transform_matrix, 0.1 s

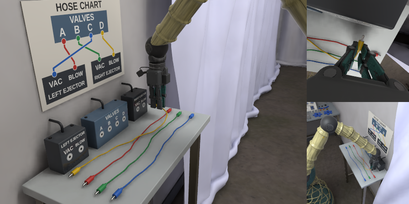R 721 -372 963, -1 1 -100, -11 -99 -1, 12. Camera 305 540 1384, 40 -83 -38, -91 -42 -2
matrix: 0.994 -0.105 -0.007 0.721 -0.105 -0.994 0.008 -0.372 -0.008 -0.007 -1.000 0.963; gripper: 0.012

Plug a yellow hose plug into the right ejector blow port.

matrix: 0.998 -0.062 0.000 0.731 -0.062 -0.998 0.012 -0.373 -0.001 -0.012 -1.000 0.958; gripper: 0.000
